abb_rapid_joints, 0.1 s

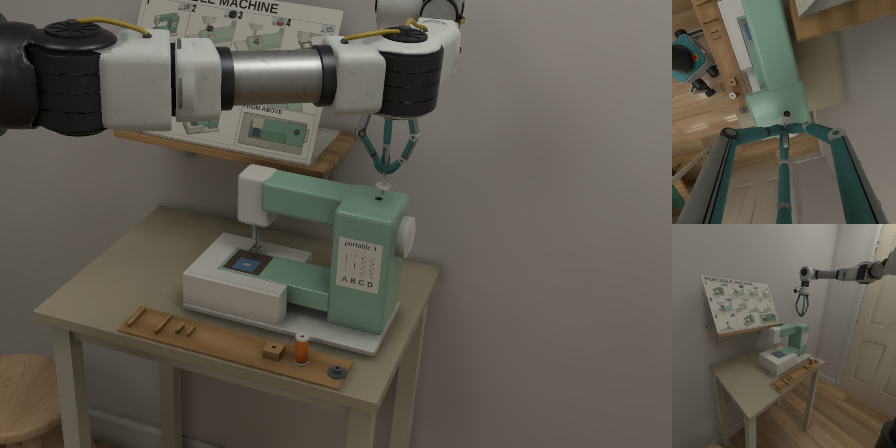R joints 89 83 -88 71 -91 91 -125, 453 -634 1129, 0 -1 -100, 39 -92 1, 1, tips 0 -5 199, 7 4 199, -6 4 199. Torso joints 530. Base. Camera -945 -427 1757, 88 -8 -47, -6 -100 6
MoveAbsJ [89.4,83.2,-88.3,70.8,-91.2,90.9,-125.3], vmax, fine, tool0;
g_MoveTo 1.3;
Set_thumb [0.0,-5.5,199.0];
Set_index [6.8,4.4,198.9];
Set_middle [-6.3,4.1,199.1];
Set_torso [530.2];
Set_base [0.0,0.0,0.0];

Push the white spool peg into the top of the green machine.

MoveAbsJ [88.3,82.4,-88.8,70.6,-90.9,89.0,-124.6], vmax, fine, tool0;
g_MoveTo 0.0;
Set_thumb [0.0,0.6,196.9];
Set_index [-3.9,-0.9,194.3];
Set_middle [3.5,-0.4,195.1];
Set_base [-0.1,0.1,0.0];
